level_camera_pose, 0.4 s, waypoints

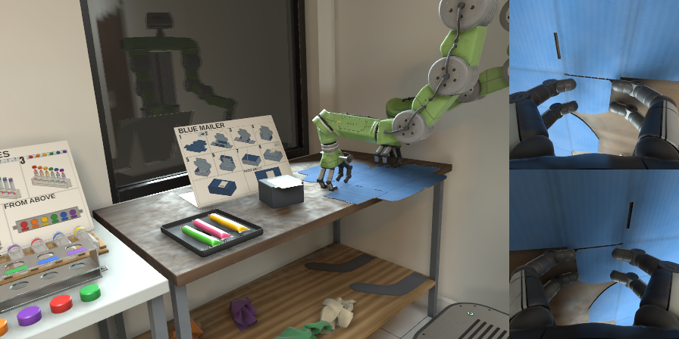R 542 421 1589, -18 97 -14, -74 -23 -63, 46, tips 18 -31 130, 18 31 130, -18 31 130, -18 -31 130. L 282 421 1370, 18 97 15, -75 23 -62, 46, tips 18 30 130, 18 -31 130, -18 -31 130, -18 31 130. Base. Camera 426, -2 24 97, 100 7 0
R636605647482597486426477437046t500500500i500500500m500500500r500500500 L571605593518597515425523438046t500500500i500500500m500500500r500500500 B500500500

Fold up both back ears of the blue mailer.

R633606630481597485424475439048t500498502i500501500 L567606577518597515425524439051t500505502
